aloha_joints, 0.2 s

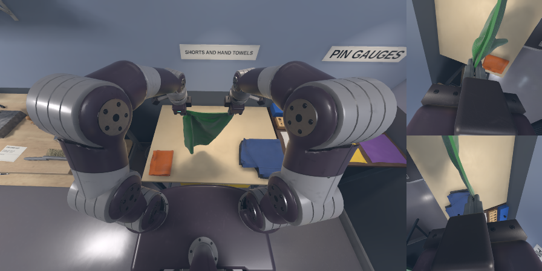R joints -10 2 15 105 -4 40 -77, 455 -131 1227, 31 1 -95, 95 0 31, 2. L joints -16 4 13 105 -8 40 -69, 456 93 1227, 32 0 -95, -95 0 -32, 7. Torso joints 828. Base. Head 0 56. Camera 9 -1 1692, 56 0 -83, 0 -100 0
[-0.282, 0.072, 0.227, 1.828, -0.131, 0.703, -1.207, 0.07, -0.175, 0.028, 0.263, 1.834, -0.077, 0.705, -1.342, 0.03, 0.828, 0.000, 0.000, 0.000, 0.002, 0.979]

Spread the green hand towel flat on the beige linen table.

[-0.282, 0.072, 0.227, 1.828, -0.131, 0.702, -1.203, 0.05, -0.175, 0.028, 0.263, 1.834, -0.077, 0.705, -1.344, 0.00, 0.828, 0.000, 0.000, 0.000, 0.001, 0.978]
